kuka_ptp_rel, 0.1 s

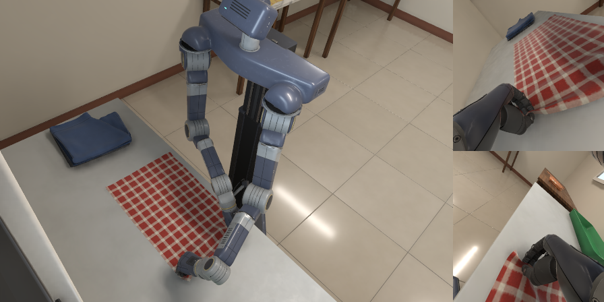R joints -59 25 -9 62 17 -51 -22, 255 272 14, 0 0 -100, 10 99 0, 1, tips 16 40 123, 21 55 125, 4 57 125, -13 52 122, -27 55 109. L joints 31 34 -16 49 45 -92 -101, 486 268 14, -4 -2 -100, -15 99 -1, 0, tips 15 -42 122, 21 -57 124, 4 -57 124, -13 -55 122, -28 -56 109. Torso joints 660. Base. Camera 873 679 1293, -51 -44 -74, -72 69 10

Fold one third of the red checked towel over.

R: GRIP(0.0)
R: SET_thumb({thumb_x 0.5, thumb_y 2.8, thumb_z -1.0})
R: SET_index({index_x -0.5, index_y -1.7, index_z -0.9})
L: SET_thumb({thumb_x -0.1, thumb_y -0.9, thumb_z -0.4})
L: SET_little({little_x -0.1, little_y 1.3, little_z 0.0})
